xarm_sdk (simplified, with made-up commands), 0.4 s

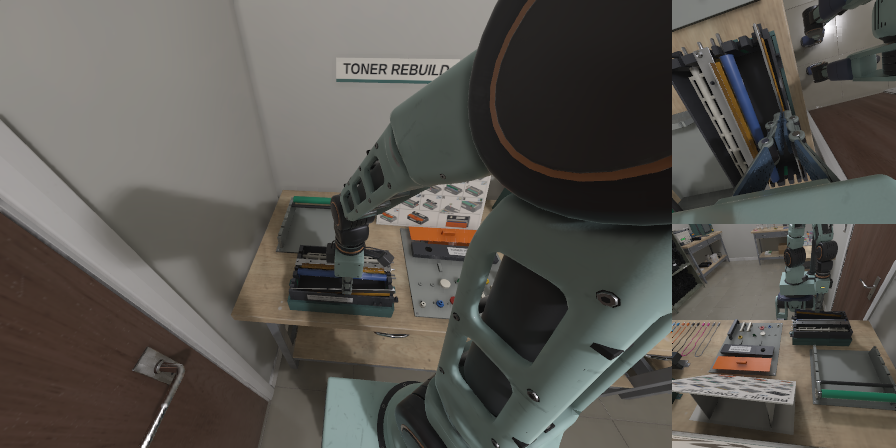R 316 137 1010, 1 0 -100, -100 0 -1, 2. Base. Camera 2 142 1561, 71 6 -70, 8 -100 0
arm.set_servo_cartesian([315.8, 136.8, 1010.5, -179.5, 0.0, -89.9])
arm.set_gripper_position(11)
base.move(0.0, 0.0, 0.0)

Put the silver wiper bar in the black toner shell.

arm.set_servo_cartesian([313.7, 134.1, 1009.5, -179.9, 0.0, -90.0])
arm.set_gripper_position(0)
base.move(-0.2, 0.0, 0.0)
